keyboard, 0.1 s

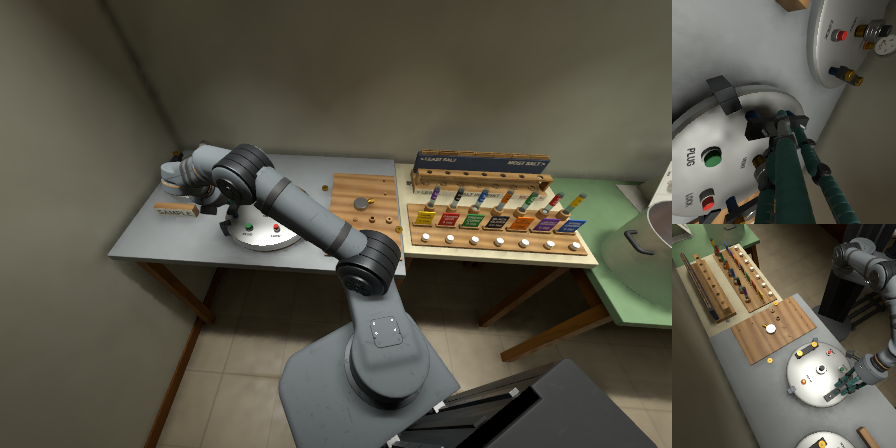R -354 655 639, 4 82 57, -84 -28 46, 33. Base. Head -28 51. Camera 757, 0 78 63, 100 0 0

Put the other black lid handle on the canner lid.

> x9
